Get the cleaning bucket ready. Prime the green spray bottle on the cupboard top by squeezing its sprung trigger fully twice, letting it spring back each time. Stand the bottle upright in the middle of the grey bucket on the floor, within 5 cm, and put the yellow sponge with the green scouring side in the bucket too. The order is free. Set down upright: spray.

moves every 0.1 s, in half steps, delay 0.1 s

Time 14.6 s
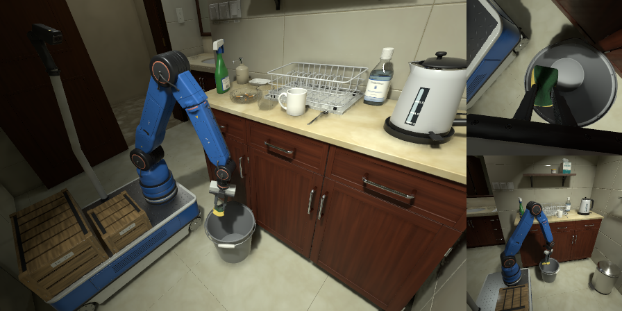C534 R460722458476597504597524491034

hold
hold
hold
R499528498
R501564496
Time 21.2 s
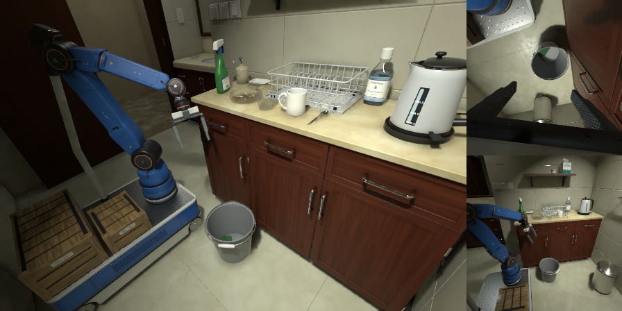C534 R440631488522591465592492538126

R477392545488482487500
R482394548488482487500
R485398551488482487500
R489404552489480487500
R492410553490480488500
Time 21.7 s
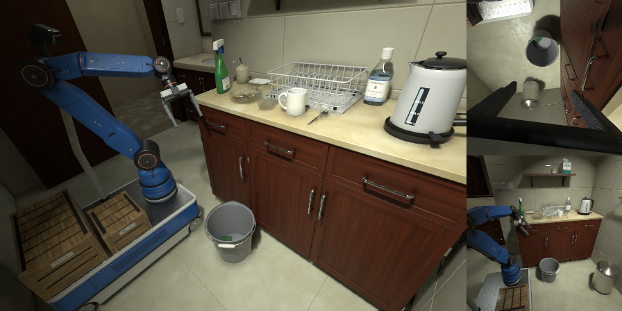C534 R435605500538583460584487553126

R497416556490482488500
R502422560490484488500
R505424563490482488500
R510428570488482489500
R514428577486482488500
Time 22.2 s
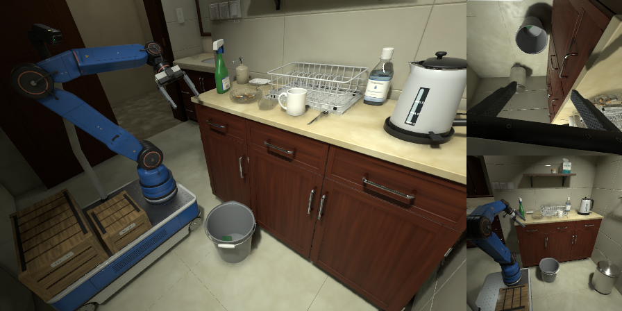C534 R434585514553574460573484567126

R519428586485480486500
R521428594483480485500
R525430599482480483500
R528430602479482481500
R533432603481484479500
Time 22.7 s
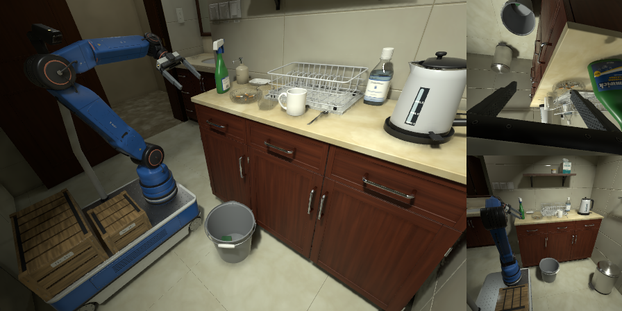C534 R439568536569561460559486580126

R539434603479484479500
R545436601478484478500
R550438599476486476500
R556440598476488476500
R562440596476490476500
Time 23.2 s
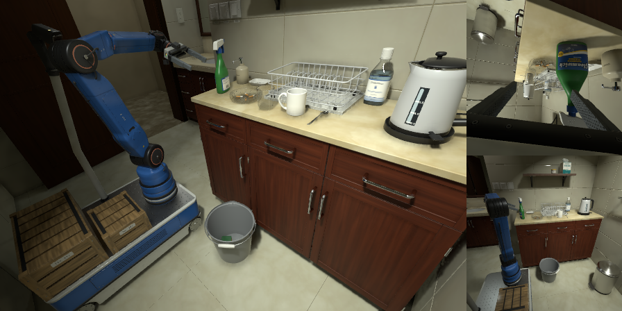C534 R450552561583540460546492588126

R561444588478490476500
R556452577478492478500
R539468551484494484500
R519484526
R504494507
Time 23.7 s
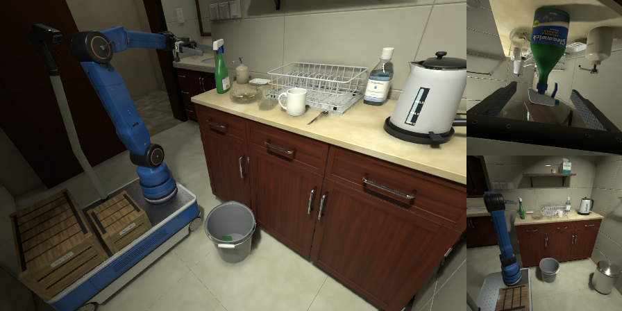C534 R462541578590520460541500591126

hold
hold
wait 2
R497498499
hold
hold
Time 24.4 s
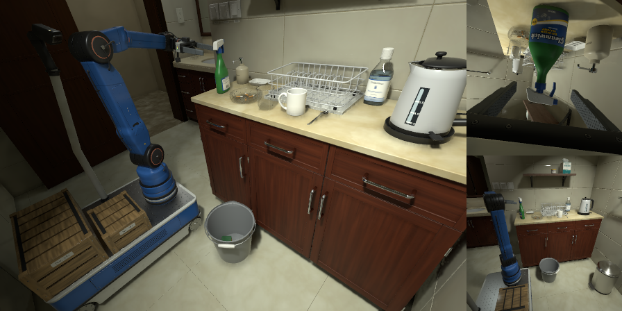C534 R463541578590519461540500592126

hold
R524500490500506500500
R548504480500512500500
R561508474500514500500
R554506472499510498500
R550506474499506498500
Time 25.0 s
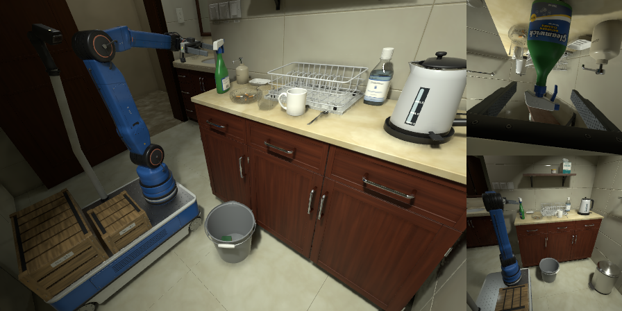C534 R471543575587519455546500589126

R546506473
R542504474
R537502478
R521500487
R507498496
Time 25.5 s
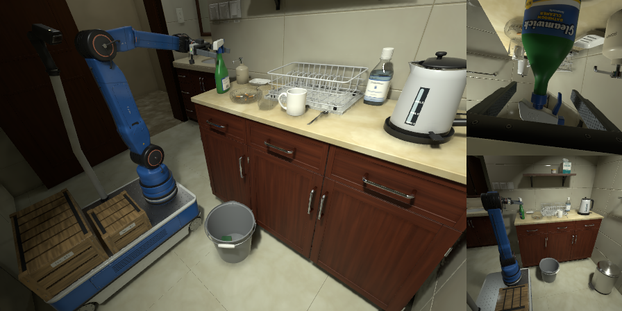C534 R483545569586519453548500588126

hold
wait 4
R496496499
hold
hold
hold
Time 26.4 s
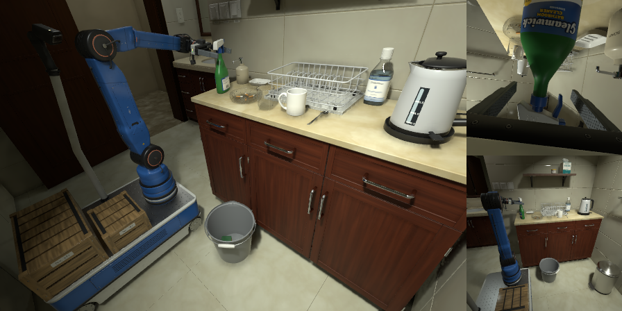C534 R484545569586519453548500588126

R497496499500500500460
R497496499500500500460
R497496499500500500460
hold
hold
R498496501500500500460
R498496501500500500460
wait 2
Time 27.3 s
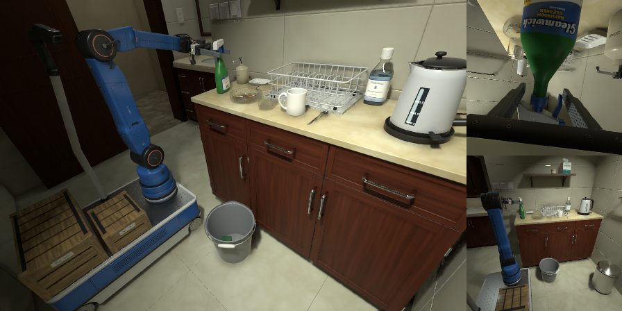C534 R484545569586519453548500588086

hold
hold
R497494499
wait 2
R497494499502500499490
R497494499502500499525
hold
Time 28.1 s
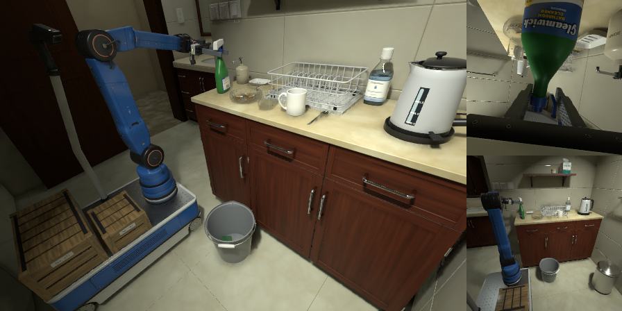C534 R484545568586519453548500588053

hold
hold
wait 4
R496496499500500500467
hold
hold
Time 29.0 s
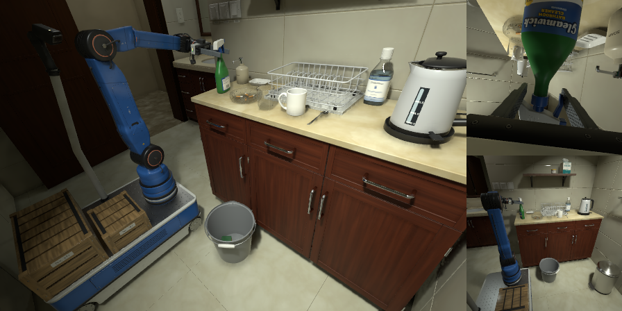C534 R484545569586519453548500588078

hold
hold
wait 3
R497496499499500498540
R497496499499500498540
R497496499500500500540
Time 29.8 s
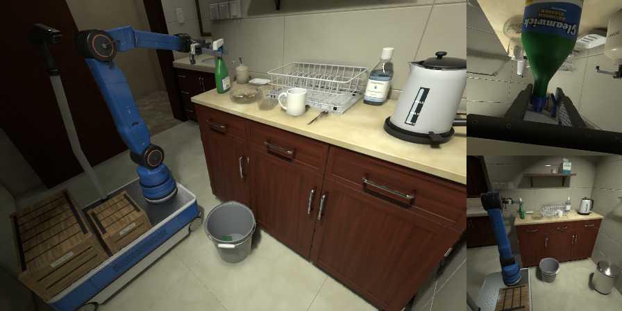C534 R484545569586519453548500588053

R497496499500500500540
R497496499500500500540
R498496501500500500540
R498496501500500500533
hold
